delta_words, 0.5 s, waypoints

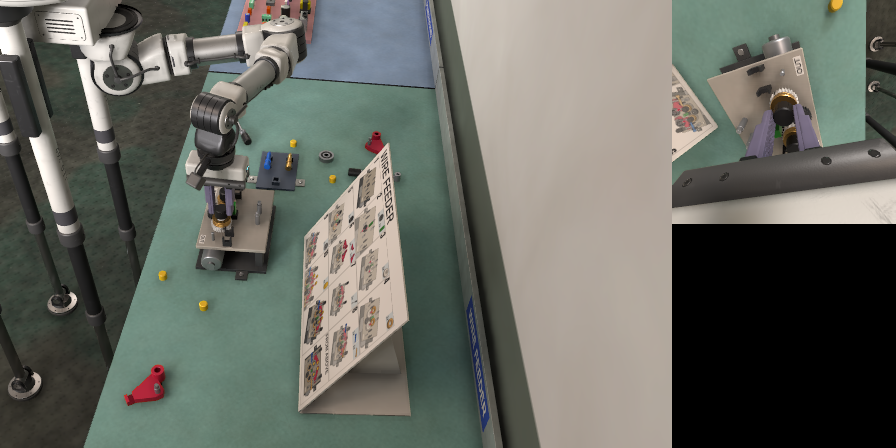R -170 906 978, 1 100 0, -99 1 10, 25. Base. Camera 1016, 5 69 72, 100 -7 0

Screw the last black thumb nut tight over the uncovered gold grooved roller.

R left 1 down 1 tipaway 1 cw 64 close 6 B500500500
